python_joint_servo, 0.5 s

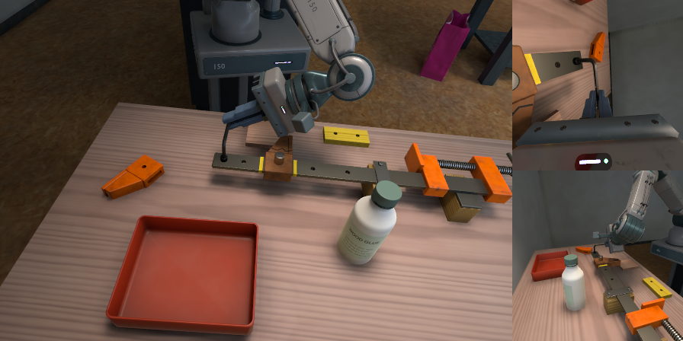R joints 12 50 32 89 -68 101 -121, 572 -92 98, -25 -83 -50, -15 -47 87, 5. Torso joints 467. Camera 1030 -160 475, -65 18 -74, 20 98 5
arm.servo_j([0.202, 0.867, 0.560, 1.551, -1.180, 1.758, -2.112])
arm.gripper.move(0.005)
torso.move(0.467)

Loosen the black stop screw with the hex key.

arm.servo_j([0.206, 0.863, 0.561, 1.562, -1.179, 1.751, -2.113])
arm.gripper.move(0.000)
